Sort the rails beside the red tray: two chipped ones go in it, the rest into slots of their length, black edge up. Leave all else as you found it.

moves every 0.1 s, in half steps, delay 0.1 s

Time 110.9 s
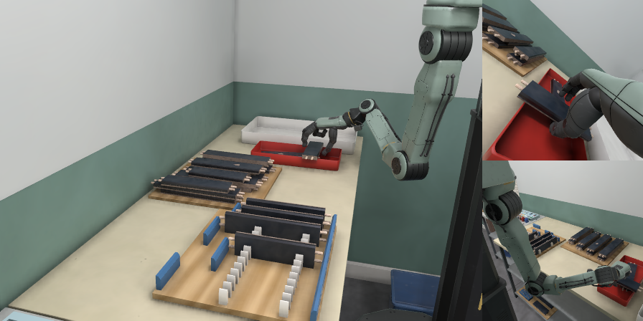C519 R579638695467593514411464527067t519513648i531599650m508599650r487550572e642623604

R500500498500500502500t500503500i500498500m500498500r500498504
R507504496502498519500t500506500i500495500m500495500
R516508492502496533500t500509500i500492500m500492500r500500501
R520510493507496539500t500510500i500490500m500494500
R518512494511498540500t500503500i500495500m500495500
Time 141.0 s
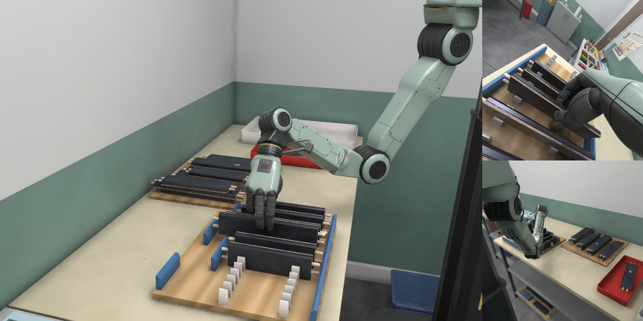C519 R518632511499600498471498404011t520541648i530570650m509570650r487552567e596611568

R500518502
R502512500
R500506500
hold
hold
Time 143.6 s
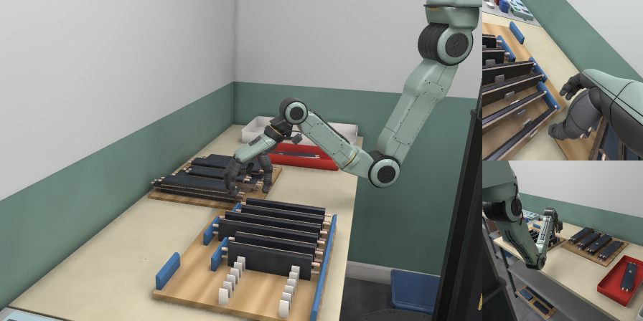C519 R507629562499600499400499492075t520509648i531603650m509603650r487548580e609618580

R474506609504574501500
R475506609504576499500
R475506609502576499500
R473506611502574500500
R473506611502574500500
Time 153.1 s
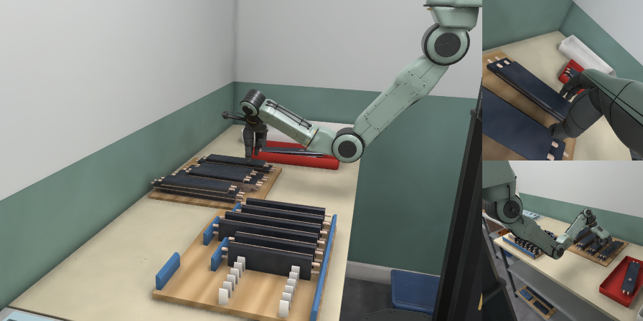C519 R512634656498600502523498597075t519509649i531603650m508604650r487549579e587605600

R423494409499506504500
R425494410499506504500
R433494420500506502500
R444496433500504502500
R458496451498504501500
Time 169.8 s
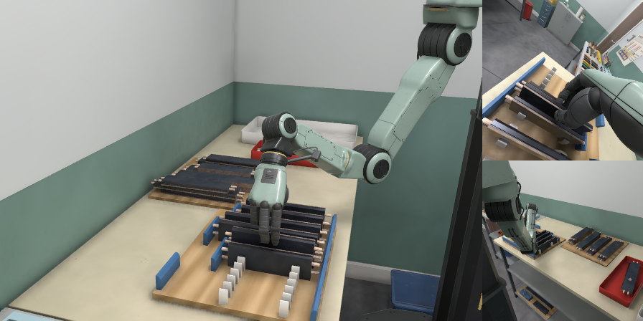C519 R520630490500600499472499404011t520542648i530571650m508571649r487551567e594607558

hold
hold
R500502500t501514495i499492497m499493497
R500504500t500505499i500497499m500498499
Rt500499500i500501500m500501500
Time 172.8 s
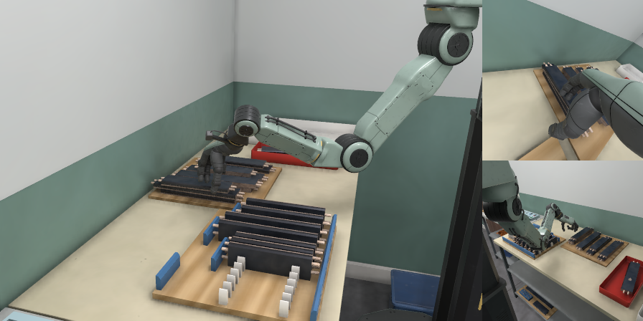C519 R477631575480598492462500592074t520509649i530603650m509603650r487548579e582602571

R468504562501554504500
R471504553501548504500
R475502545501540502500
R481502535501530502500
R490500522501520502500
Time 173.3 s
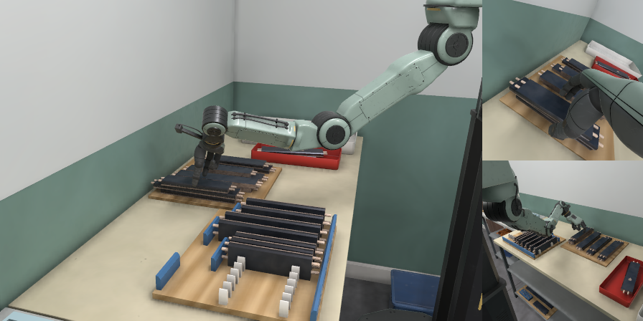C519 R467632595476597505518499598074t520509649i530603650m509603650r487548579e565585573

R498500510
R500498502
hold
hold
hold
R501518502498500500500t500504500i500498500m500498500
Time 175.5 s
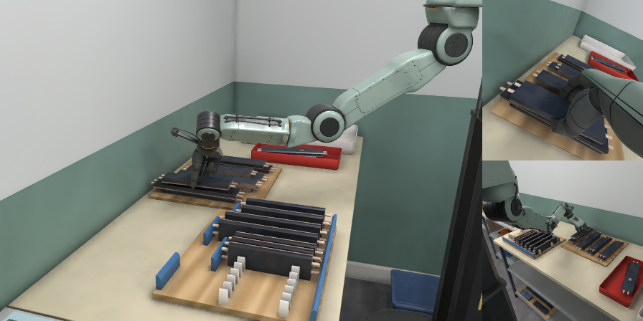C519 R467637599475597507526500597055t519519648i530593650m508593649r487549572e562581575

R534492531500486500500r500501497
R542496537500484500500
R549498543500482500500
R552500548500480500500r500502498
R555500553502478500500
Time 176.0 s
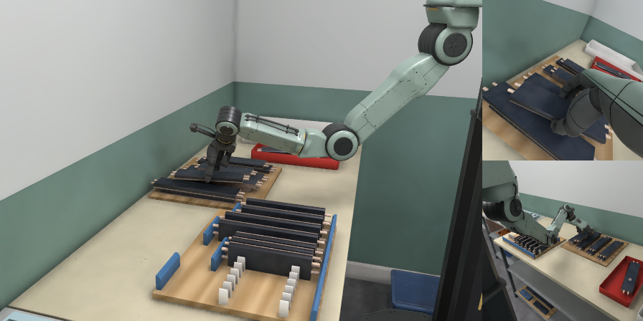C519 R478635609475597503511500599055t519519648i530593650m508593649r487550568e575597580

R562502558502474500500
R571502565500472500500
R579502573500470500500
R586502579500466500500
R591502582500464500500
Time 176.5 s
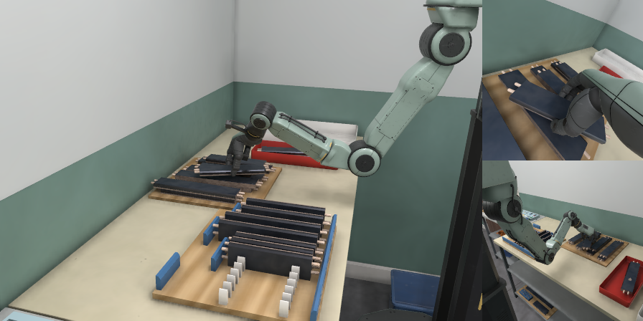C519 R497636626475597496483500599055t519519648i530593650m508593649r486552567e598613589

R591502584500464500500
R587500581502466500500
R584500578502466500500
R582500576500468498500
R581498573500470498500
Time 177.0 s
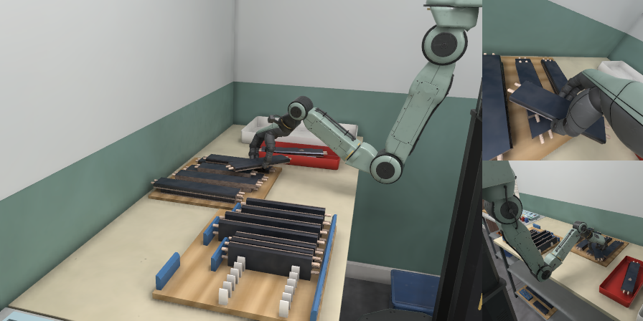C519 R522637648477597487451500587055t519519648i530593650m508593649r486552567e621622596

R579496573502470500500
R577496572502468500500
R577496572500468498500
R579496573500468498500
R581496575500468500500
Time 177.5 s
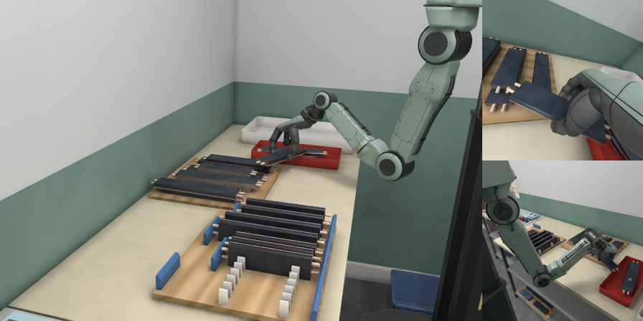C519 R544636668482597482427499568055t519519648i530593650m508593649r486552567e629622603

R584496578500466498500
R587494581500466498500
R586496579500466498500
R579498573500468498500
R566500559500474500500
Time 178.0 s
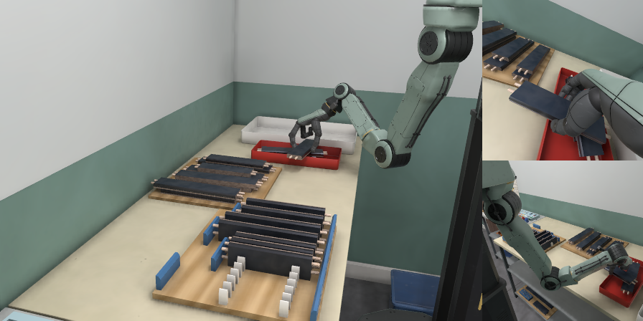C519 R568635689489597477409499541055t519519648i530593650m508593649r486552567e632618620

R549502545500480500500
R529508526500488498500
R512514511
R503518503500498498500
R500514500
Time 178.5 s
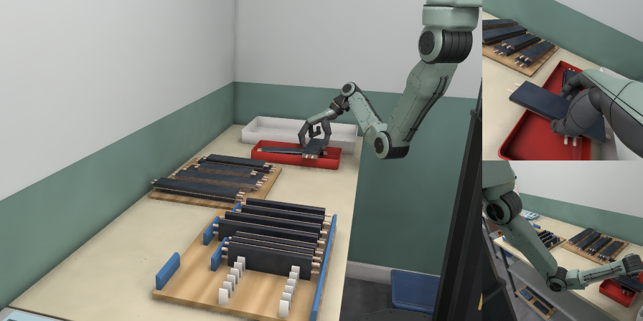C519 R578638698492597475404500529055t519519648i530593650m508593649r486552567e634614631

R500508500
hold
hold
R500500502t501516498i499492499m501492499
R501500502502500500500t500507500i500496500m500496500
R502498500508500502500t500499500i500501500m499500500
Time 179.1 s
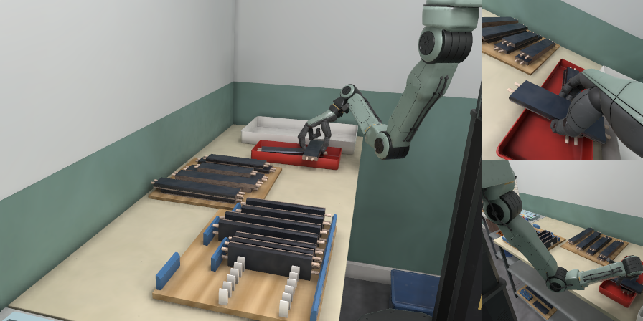C519 R578639698493597475404500528055t519519648i530593650m508593649r486552567e634614630

R501494496515500506500m499501500
R504492493523502516500i500501500
R508494494526502529500t500500499i500501500m500501500
R514498491526502535500t500499500i500502500m500502500
R516500492526504535500t500496500i500503500m500504499
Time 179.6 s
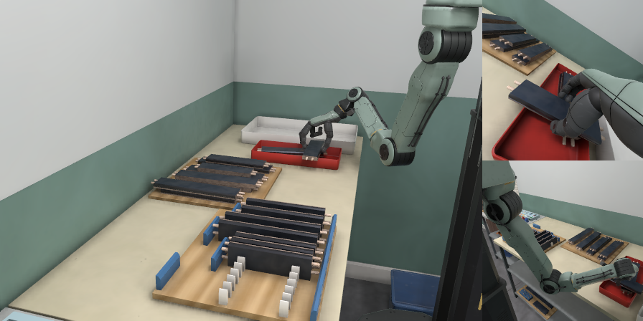C519 R578638698480598491405483528059t519517648i530595650m507595650r486552567e638618621

R509500496517504523500i500503500r500499502
Rm501502500r500497507
R500502502500500502500r500497509
R500502500r500498508
Rr500499506
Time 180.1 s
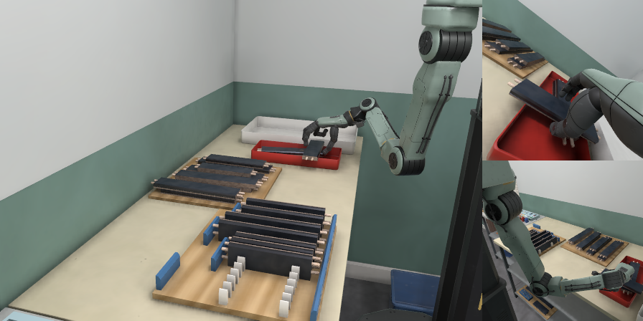C519 R580638698464593504410464526066t519514648i530598650m508599649r487550572e642622611

hold
Rr500500502
R504502499506502508500t500504500i500496500m500497500
R511504497518506521500t500508500i500493500m500493500
R518508492521506532500t500511500i500490500m500490500
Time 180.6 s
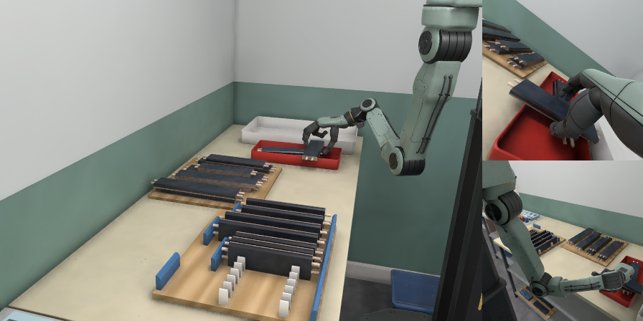C519 R580638698461592506412461526065t519514648i530598650m508598650r487548579e642622610

R519512490516502537500t500504500i500495500m500495500
R515516496511502538500t500503500i500495500m500495500
R510518500510500535500t500502500m500497500
R502516500509500529500t500503500
R491510502507500522500t500501500
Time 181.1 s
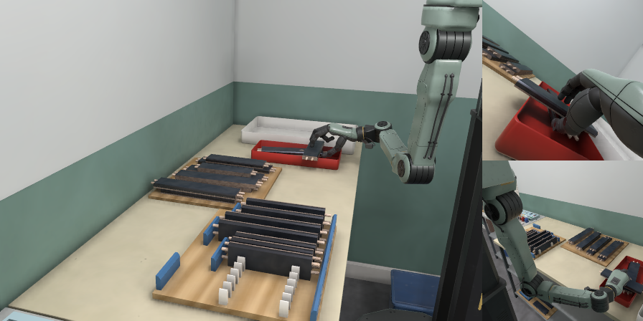C519 R583640697434573520430431521046t519523648i530587650m508588650r487548579e646624599

R487506503503500513500t501507499i500496499m500496499r500500498
R489502503t500501500i501500500m500499500r500500501
R491488502t500503500i500498500m500498500r500500499
R494468501t500498501i500502501m500502501r500500501
R494454501
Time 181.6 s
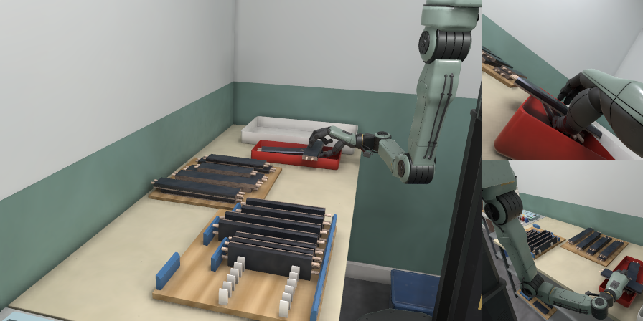C519 R580640698427564522438424518039t520527648i531585650m508585649r487548579e645624599

R491452502
R488458505500500498500
R482464506499500496500
R478474505498502483500t500501500
R477486503496506466500
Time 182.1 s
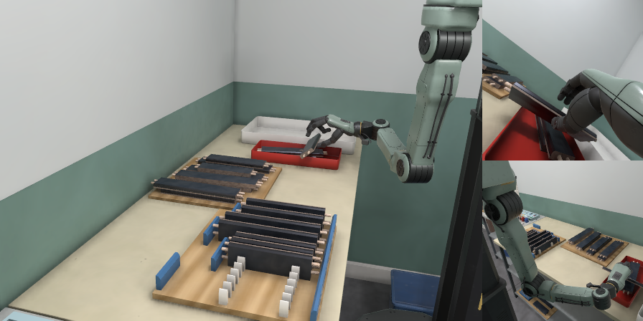C519 R577629699428566522437425519043t520525649i531586650m508587650r487548579e645624600

R477494503496508456500
R477498503497508452500
R476500505498506450500
R476502506496506448500
R474502506497504446500
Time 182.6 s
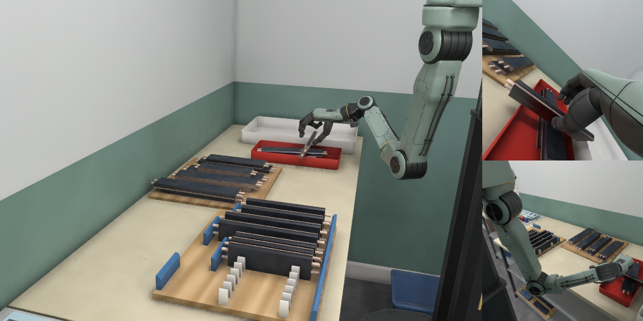C519 R572628700462590522413457525042t520525649i531586650m508587650r487548579e640623607

R472502506500504442500
R476502505499502452500
R483500504496500472500
R493500502497500489500
R500500502
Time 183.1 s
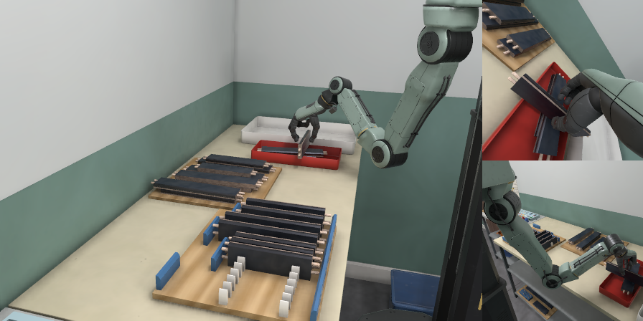C519 R567629701505598520404499529042t520526649i531586650m508587650r487548579e628617620

R500500500
R500500500502500500500
hold
hold
hold
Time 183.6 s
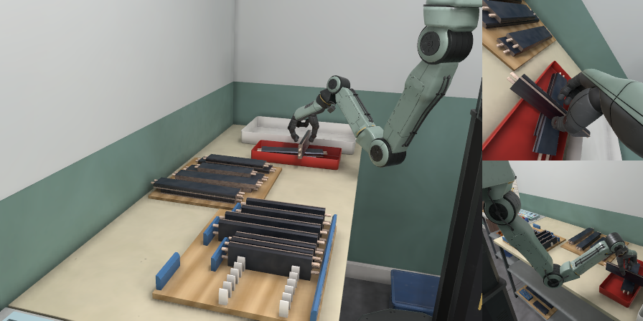C519 R567629701506598520404500529042t520526649i531586650m508587650r487548579e628617621

hold
hold
hold
hold
hold
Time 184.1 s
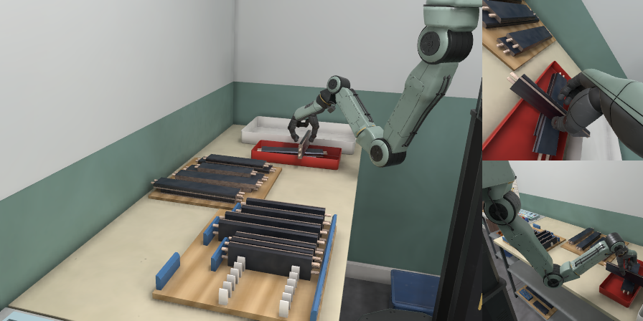C519 R567629701506598520404500529042t520526649i531586650m508587650r487548579e628617621

hold
R505496497t500504500i500496500m500496500
R509494496t500507500i500492500m500493500
Rt500510500i500489500m500490500
Rt500511500i500489500m500489500
Rt500511500i500494500m500489500
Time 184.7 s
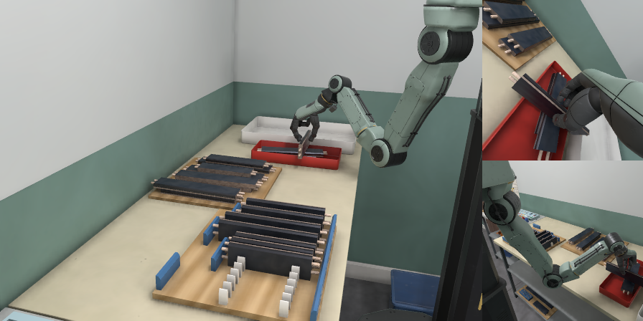C519 R568629701506598520404500529025t520534649i531577650m508578650r487548579e628617620

Rt500504500i500494500m500494500
Rm500496500
Rt500508497i499495498m500496498r500500499
Rt501516494i499493497m499494496r500500496
Rt501518494m499494496
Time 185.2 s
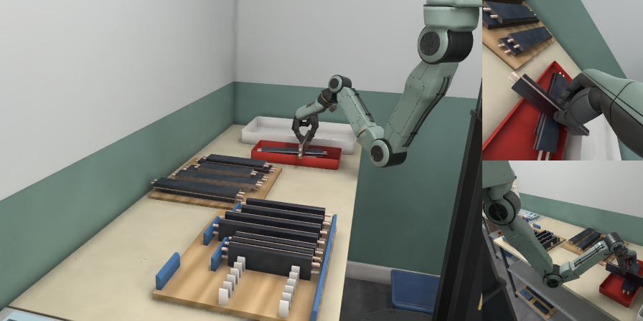C519 R568629701506598520404500529012t520539649i531571650m508571650r487548579e628617620

Rt501516495i499493498m499493497r500500496
Rt502518494i498491497m500491496r500500497
R500492500t502519494i498490497m500490496r500500497
R500488498t502520493r500501497
R499486487t502519494r500501497
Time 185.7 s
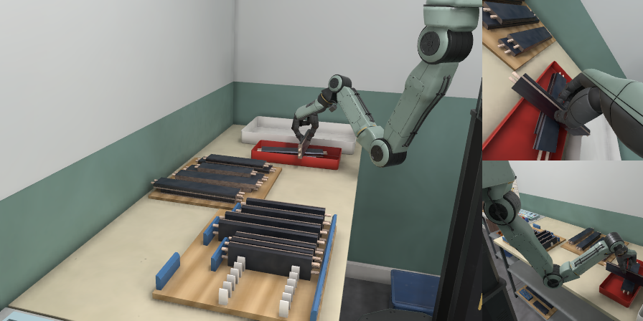C519 R568628701506598520404500529011t520541648i530571650m509571650r487548573e628617621

R494486474500496498500
R490486450500492498500t502518494m499491496r500501497
R483488426500490500500
R479492402498488500500t502516495i499491497m499492497r500501498
R476492387498484500500r500502498
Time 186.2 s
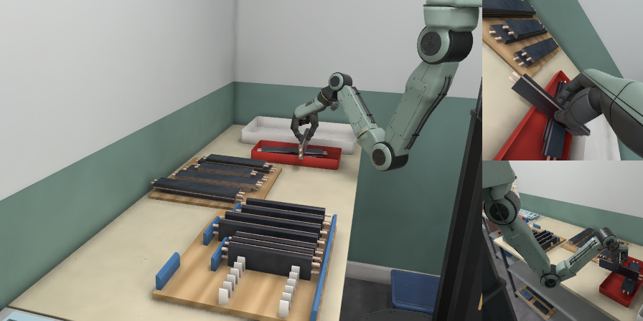C519 R565625688505598521403500523011t520541648i530571650m508571650r487550569e628619616

R474494380500480500500i499492497
R472496378498478500500t501515495
R472496378498476501500
R474496376498474501500
R474494376498470500500
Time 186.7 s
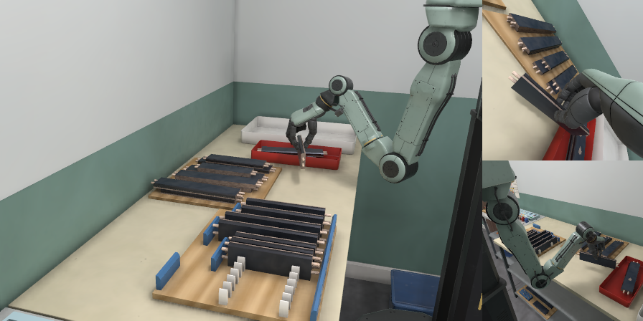C519 R558623654501598522400500503011t520541648i531571650m508571650r487552567e631623601

R472494378498470500500
R472494378498468500500
R472494378498466500500
R472492378498464501500
R474492378496462501500
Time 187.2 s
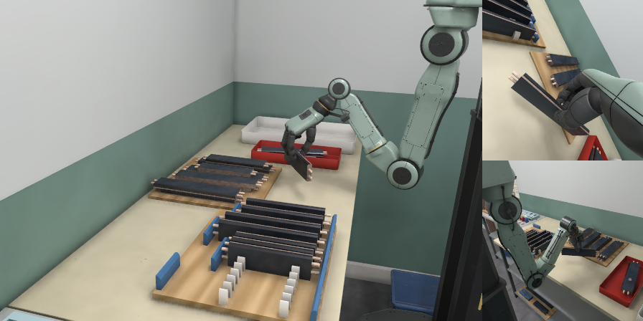C519 R550622620495597522404501473011t520541648i531571650m508571650r487552567e634624592

R474494378496462499500
R473492376498460500500
R473492376498456501500
R472492378496456501500
R472492378496454499500
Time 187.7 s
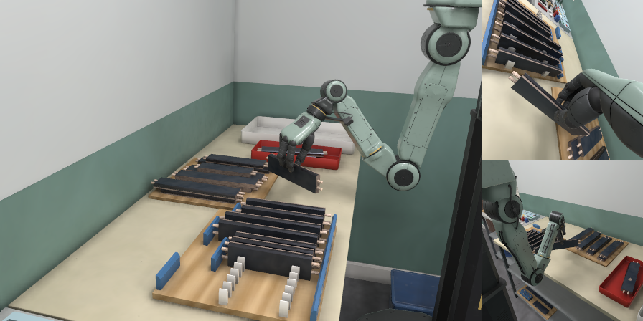C519 R542620586487598518421501439011t520541648i531571650m508571650r487552567e630624588

R472492380498452500500
R472494380498450501500
R473494382496450501500
R478496398496456499500
R481496417498462500500
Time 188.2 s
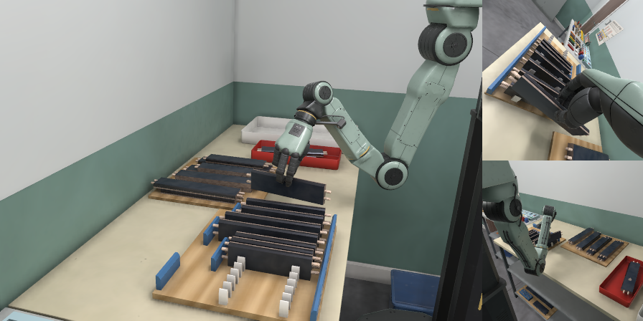C519 R535618556482598511452501412011t520541648i531571650m508571650r487552567e617621583

R487498443498472501500
R492498467498484501500
R496498485
R497498495498498500500
hold
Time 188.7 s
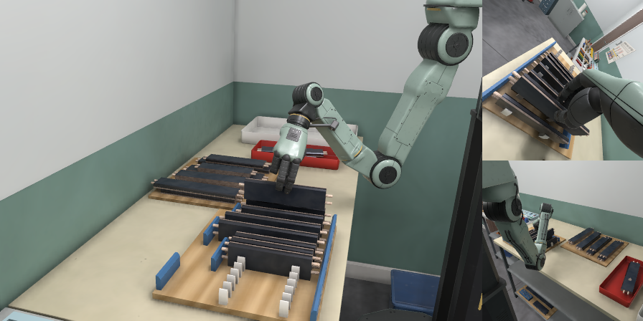C519 R532618542480598507472501404011t520541648i531571650m508571650r487552567e610619579

hold
hold
hold
R501524502495500503500
R503546503493500504500
R503544503
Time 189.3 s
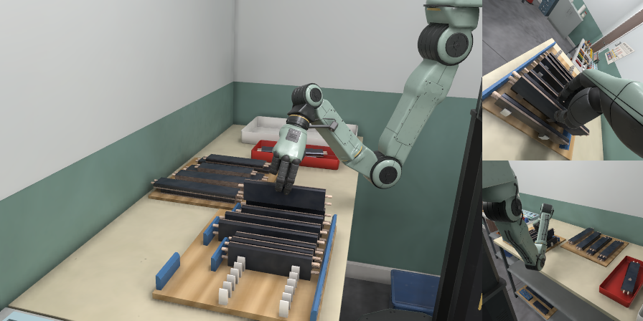C519 R532620542479598505472499404011t520541648i531571650m508571650r487552567e612619580

R502530500
R500522500
R500518500
R500512500
R500506500
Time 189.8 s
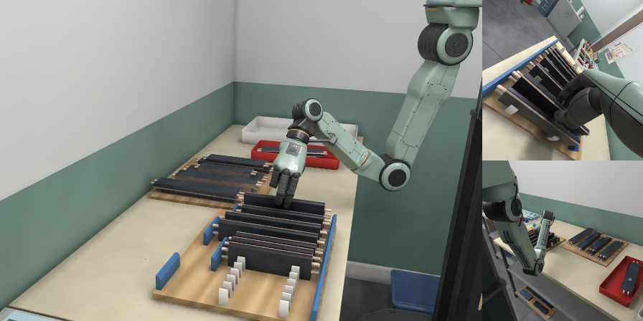C519 R532629542479598503472497404011t520541648i531571650m508571650r487552567e618622581

hold
hold
hold
R502500500t501508498i499496499m500496498
Rt501500500i500499500m500499500
R500500500t500499500i500501500m500501500
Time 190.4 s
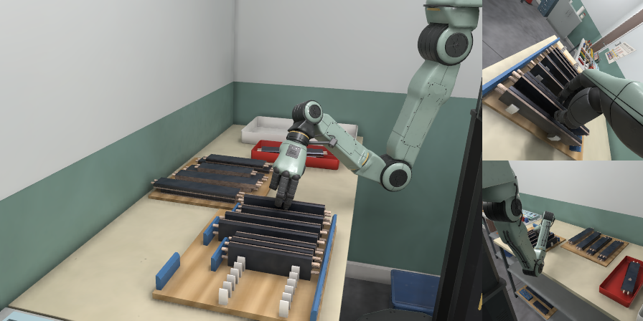C519 R532630542478598503472497404011t520541648i531571650m508571650r487552567e619622581

hold
R500496500t500499500i500501500m500501500
R500492502i500501500m500501500
R498490510500506500500t500495500i500506500m500506500r500498504
R492490523500516500500t500492500i500509500m500509500r500498506
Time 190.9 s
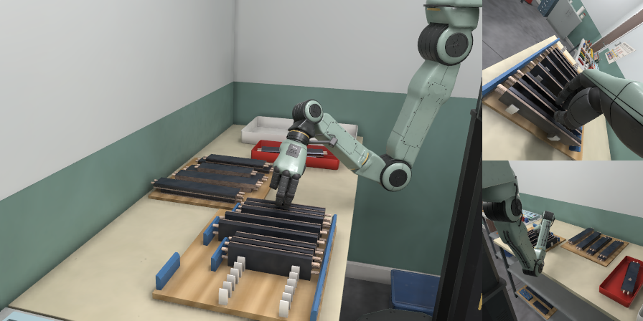C519 R532629542478598503472497404015t520539649i531572650m508572650r487552567e619622581

R488494542499530498500t500489500i500511500m500511500r500499506
R481498561499546496500t500489500i500511500m500511500r500499507
R476500583499560496500t500488500i500511500m500511500r500499506
R471502596499570498500t500489500i500511500m500511500r500498505
R469506604499574498500t500488500i500511500m500511500r500499503
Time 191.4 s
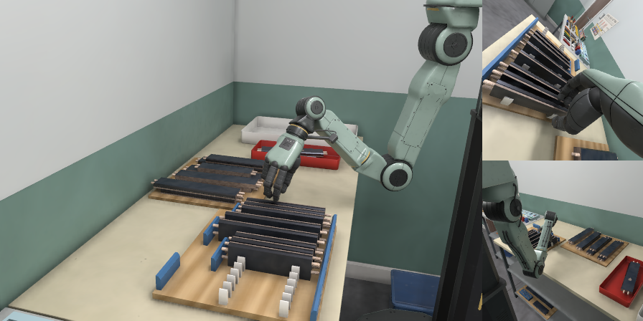C519 R528628557483598509440497420044t520524649i531588650m508588650r487549577e621622584

R468506607497576497500t500489500i500511500m500511500
R468508607497576497500t500491500i500508500m500508500
R468508607499576498500t500495500
R468508607498578500500t500498500
R468508607498578500500
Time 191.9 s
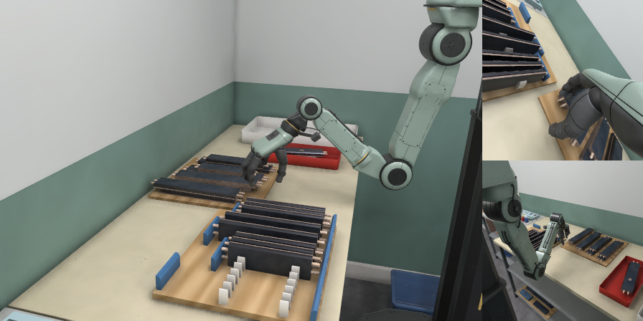C519 R521630583494599512404498472073t520510649i531602650m508602650r487548580e622622586

R468508607498576500500
R468508607498576501500
R470508608498578501500
R469508610498576501500
R469508610499576504500
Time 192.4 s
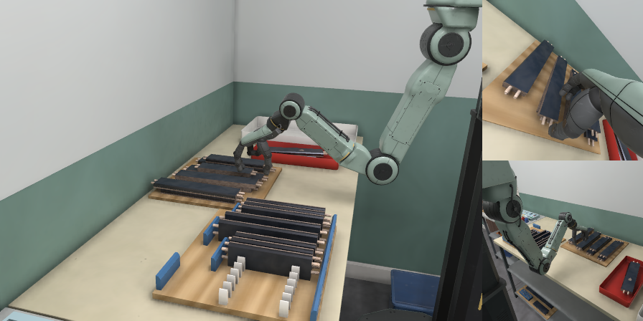C519 R513632613503600508411499545075t520509649i531603650m508603650r487548580e611619590

R470508608499578504500
R470508608499578504500
R470506608501576504500
R472506598501568504500
R474504588501562504500
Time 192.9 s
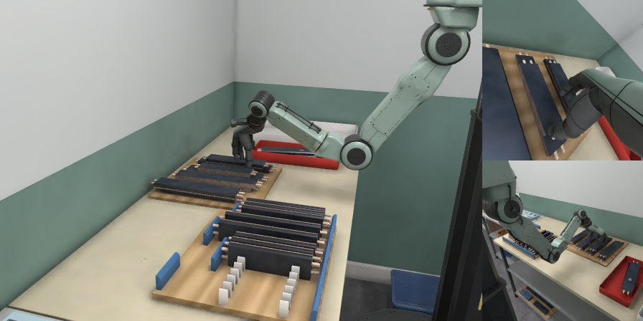C519 R504635646504600501471500596075t520509649i531603650m508603650r487548580e592609598

R479504579501556504500
R481504571501552502500
R484504558501542502500
R489500538501528502500
R495500521501516502500
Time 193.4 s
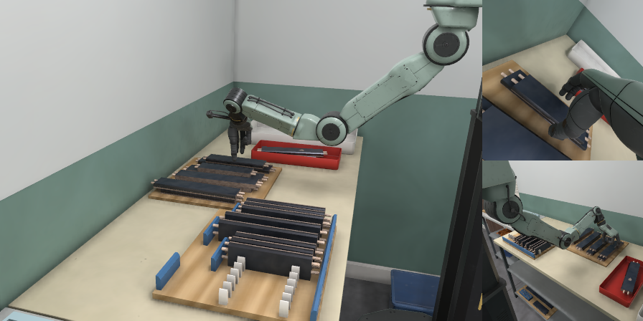C519 R498636666501600500519500598075t520509649i531603650m508603650r487548580e575593609

R498498508
hold
hold
hold
R501508494t500502500i500499500m500498500
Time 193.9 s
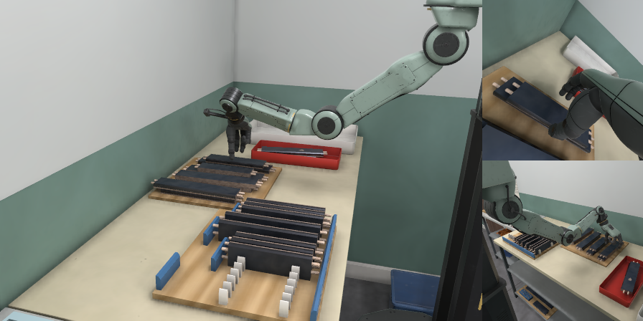C519 R497636670500600500529500596075t520509649i531603650m508603650r487548580e573590611

R503516488500502500500i499500500m500499500
R502524490t500508500i499497500m500496499r500500498
R501528496t500502500i500498500m500498500r500501500
R500524500t500505500i500498500m500497500r500500499
R502516500t500498500m500501500r500500501
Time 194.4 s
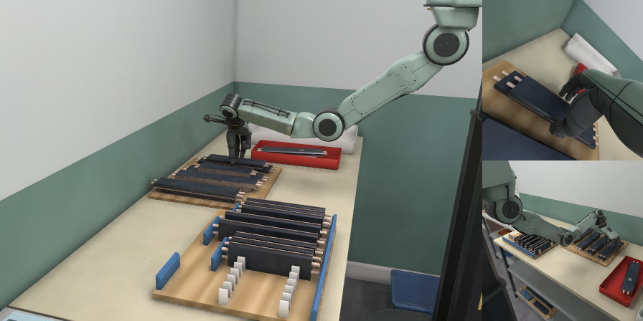C519 R498642668500600500530500595067t520514649i530601650m508600650r487549579e574591610

Rm500501500
R500502500
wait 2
Rt500502500i500499500m500498500
R500498500500500498500t500505500i500496500m500495500
Ri500496500m500495500
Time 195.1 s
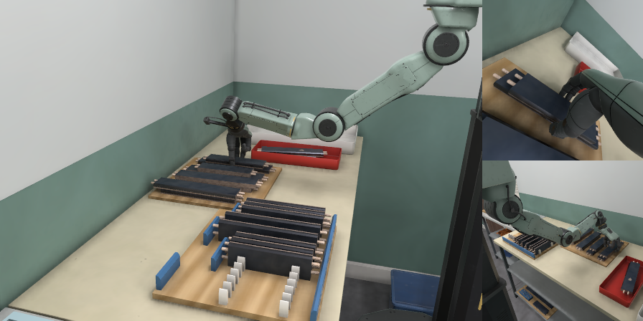C519 R498643668500600500530500595069t520512649i530600650m508600650r487549580e574591610

R500500500t500505500i500495500m500495500
Rt500504500i500495500m500495500
Rt500504500i500495500m500499500
Rt500502500i500499500m500499500
Rt500509499i500497499m500496499r500500498
Rt501516498i500493499m500492498r500500496
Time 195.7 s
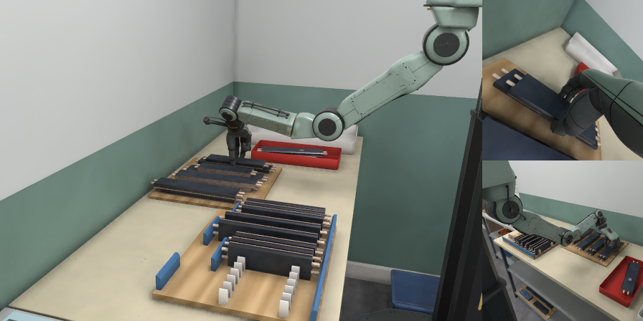C519 R498643668501600501530499595058t520518649i530594650m508594650r487549580e573591610

Rt501518498i499492499m500491498
R500494500t501519497i499490499m499490498r500500496
R502488500500498500500r500500497
R511484505500492500500r500500497
R524482510500486500500m500490498r500501497
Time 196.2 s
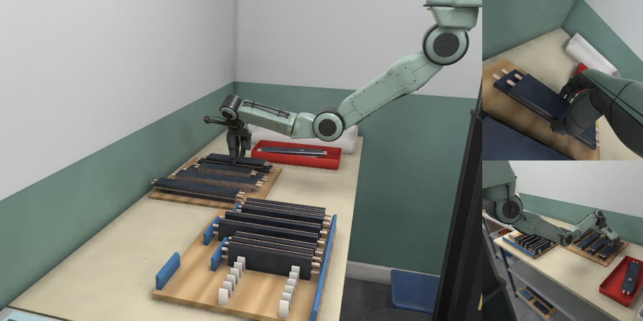C519 R498642669501600501529499596055t520519649i530593650m508593650r487549574e574591610

R539482516500478502500
R551484519500472500500r500501497
R563488521500466500500
R570490525500462500500r500501497
R576490527500458500500
